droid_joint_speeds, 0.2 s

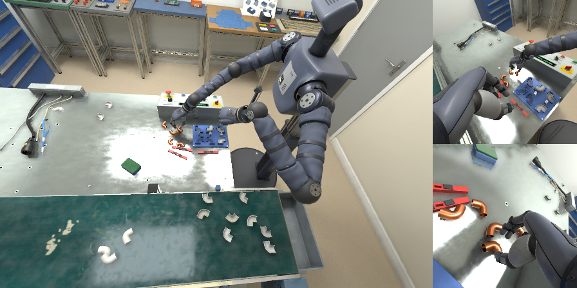R joints 52 7 -75 48 35 -39 33, 651 -13 56, 0 0 -100, 93 36 0, 34, tips 15 22 125, 24 71 125, 7 71 125, -10 40 66, -21 39 60. L joints 25 70 -15 139 80 -72 46, 383 195 394, -15 -35 -92, -95 30 4, 5, tips 15 -32 125, 16 -61 126, 6 -44 74, -10 -40 66, -22 -39 59. Torso joints 825. Base. Camera 507 752 1011, -9 -56 -83, -99 -2 13

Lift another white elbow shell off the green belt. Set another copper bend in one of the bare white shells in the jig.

[0.00, 0.00, 0.00, 0.02, -0.03, -0.02, 0.03, 0.65, 0.000, 0.000, 0.000, 0.000, 0.000, 0.000, 0.000, 0.000, 0.000, 0.000, 0.000, 0.000, 0.000, 0.000, 0.000, -0.45, 0.40, 0.40, -0.03, 0.29, 0.32, -0.01, 0.95, 0.000, 0.000, 0.000, 0.000, 0.000, 0.000, 0.000, 0.000, 0.000, 0.000, 0.000, 0.000, 0.000, 0.000, 0.000, 0.001, 0.000, 0.000, 0.00]
